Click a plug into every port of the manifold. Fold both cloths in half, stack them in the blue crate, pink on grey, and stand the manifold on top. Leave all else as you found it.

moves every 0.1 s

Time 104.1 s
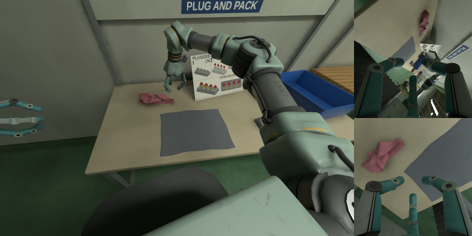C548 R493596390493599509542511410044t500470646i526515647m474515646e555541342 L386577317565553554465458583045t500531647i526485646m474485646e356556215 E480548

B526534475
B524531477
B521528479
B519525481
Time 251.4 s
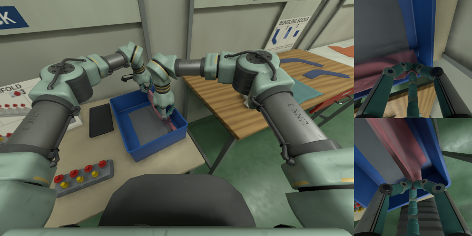C548 R483613351500600500587500451003t500489645i509504645m494503646e549542324 L451613405500596529424481562002t500508647i508494648m491495647e425549322 E500548

R471531481 L472531481493503507500
R471531481 L472530481493503507500
R472531481 L472530481493503507500
R473529483 L474529482494503506500
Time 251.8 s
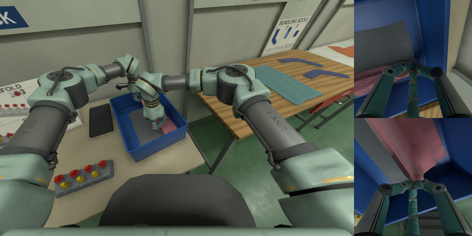C548 R472625345500600500587500451003t500489645i509504645m494503646e539550323 L440625399492598521429480567002t500508647i508494648m491495647e420553321 E500548

R476527484 L476527483496502505500
R478525485e479524494 L478525484
R479524485e480524493 L479523485m518510489
R480523486 L480522486
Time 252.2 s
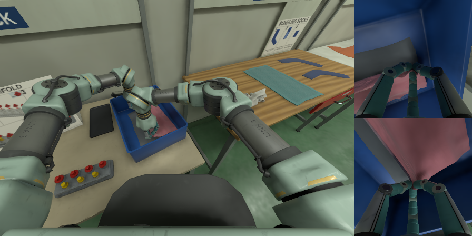C548 R463636339500600500587500451003t500489645i509504645m494503646e530559322 L432636393489598518430480569002t500508647i508494648m491495647e414558319 E500548

R480522487 L481523486
R482521487 L481521487500501500500
R484519489 L483519488
R490512492 L490511492
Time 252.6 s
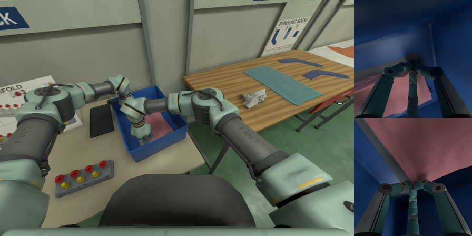C548 R456644335500600500587500451003t500489645i509504645m494503646e523566319 L424644389490598518431480569002t500508647i508494648m491495647e407563316 E500548

hold
L501498498
hold
hold
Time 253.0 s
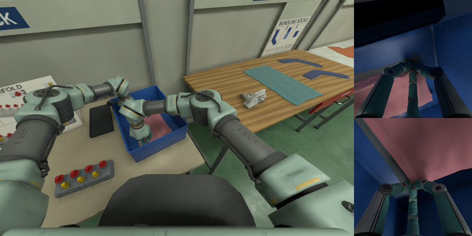C548 R455645335500600500587500451003t500489645i509504645m494503646e521567318 L424645389490598518431480569002t500508647i508494648m491495647e406564315 E500548

hold
Rt500510495i488494493m514492491 Lt500485492i482512487m517510489
Rt500503498i495498497m506497495 Lt500495496i491506493m508505494
Rt500492500i506505500m492505499 Lt500509498i506498497m495497498
Rt500486501i513508502m485509501 Lt500517499i514493499m487493500
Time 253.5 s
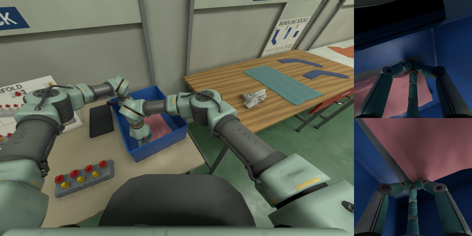C548 R455645335500600500587500451008t500486645i511506644m492505644e522567318 L424645389490598518431480569007t500512646i509495645m490494645e406564315 E500548

Rt500485502i514509503m483510502 Lt500518500i516492500m486492501
Rt500491501i510506502m488507502 Lt500512501i512493501
Rt500497500i504502500m495503500 Lt500504500i505497500m496497500
Rm499501500 Li501499500m499499500
Rt500501500 Lt500499500
hold
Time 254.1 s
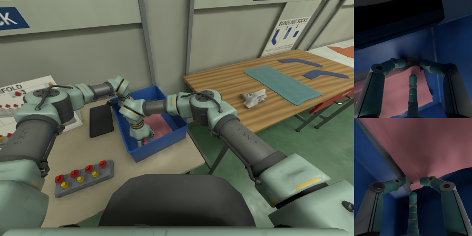C548 R456645335500600500587500451036t500474646i522513646m478513646e522567318 L424645389490598518431480569036t500526646i523487646m478487646e406564315 E500548

R499498497 L499497497
R490497492i500500501 L492496493
R484490489 L487489490
R486473490 L489473490
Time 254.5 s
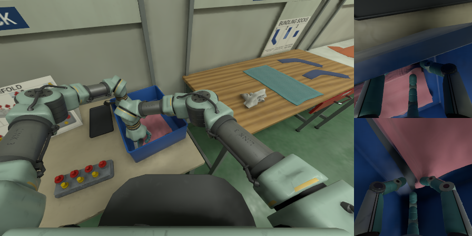C548 R451643333500600500587500451035t500475647i523513647m478513646e518566317 L421643387489598518431480569035t500526646i523487646m478487647e403562314 E500548

R493455496 L497455493
R500443502 L505443495
R505439506 L509439494
R511438508500501500500 L510439491
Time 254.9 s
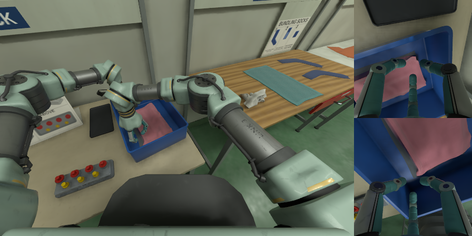C548 R451622334500600500587500451035t500475647i522513647m478513646e519553318 L422622385490598519431479569035t500526646i523487646m478487647e399551312 E500548

R518442506500502500500 L506444484499501500500
R533453502500504500500 L500457472498503499500
R546466497500505500500e547480511 L495472462497504499500
R557478494500507500500e557490512 L491486455497505499500
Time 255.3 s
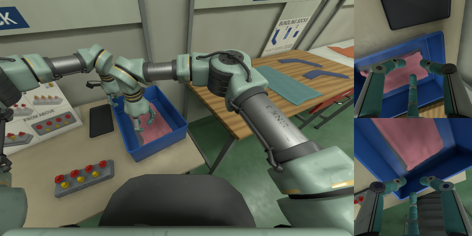C548 R464606335500600501584501446035t500475647i522513647m478513646e531540321 L422608375491598517433481572035t500526646i523487646m478487647e392540306 E500548

R561485493499507500500 L490494453497506499500
R563488492499507500500 L489497451497506499500
R563489492499507500500 L488499451497505499500
R562490491500507500500 L488499451496505499500
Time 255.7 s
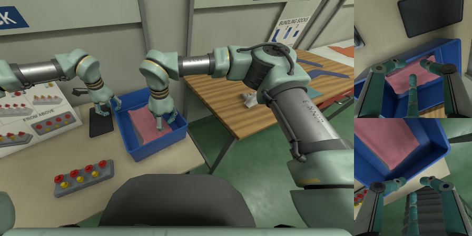C548 R487601332499600500579501438035t500475647i522513647m478513646e554537323 L417607357493599514438485577035t500526646i523487646m478487647e379538295 E500548

R562490491500507499500 L487499451496505499500
R562491491500507499500 L488499451496506499500
R563492492499508499500 L488500451497506499500e477501467
R563494492499508500500 L488499452497506499500
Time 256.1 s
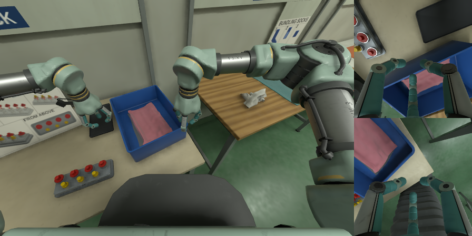C548 R510598330500600500572501431035t500475647i522513647m478513646e577535320 L412607339496599511444489582035t500526646i523487646m478487647e369539282 E500548

R563495492499508500500 L488500452497506499500
R563496491500507500500 L488500451496506499500
R562497491500507499500 L488500451496506499500
R562498491500507499500 L488500451496505499500
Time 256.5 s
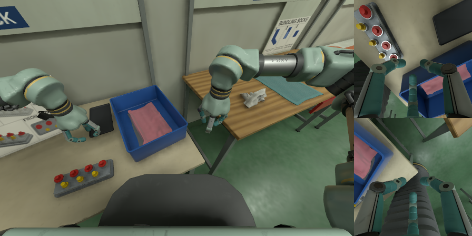C548 R533597327499600500565501424035t500475647i522513647m478513646e599535310 L407607321498600507451493587035t500526646i523487646m478487647e360542268 E500548

R562499492500507500500 L488501451497505499500
R563499492500507500500 L488502451497506500500
R563499492500507500500 L488501451497506500500
R562499491500507499500 L488501452496506500500
